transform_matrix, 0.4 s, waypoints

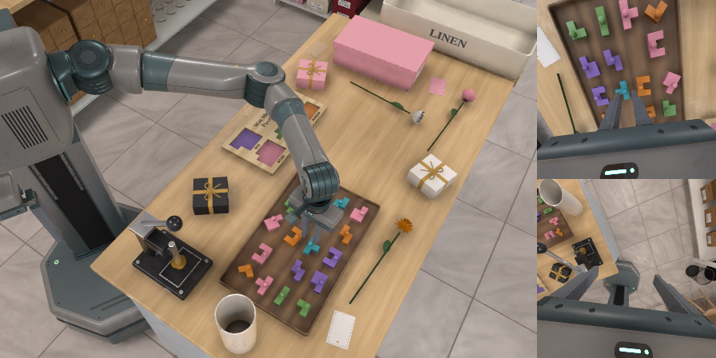R 520 1 402, 0 0 -100, 0 -100 0, 128. L 590 598 65, 0 0 -100, -90 -44 0, 24. Base. Camera 1048 244 1142, -51 25 -82, 45 89 0
right matrix: 1.000 0.000 -0.002 0.520 0.000 -1.000 -0.001 0.001 -0.002 0.001 -1.000 0.402; gripper: 0.128
left matrix: 0.436 -0.900 -0.005 0.590 -0.900 -0.436 0.002 0.598 -0.004 0.004 -1.000 0.065; gripper: 0.024
base: 0.000 0.000 0.000

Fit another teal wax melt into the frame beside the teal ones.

right matrix: 1.000 0.001 -0.001 0.520 0.001 -1.000 0.000 0.001 -0.001 0.000 -1.000 0.402
left matrix: 0.420 -0.907 -0.002 0.593 -0.907 -0.420 0.006 0.597 -0.006 -0.001 -1.000 0.046
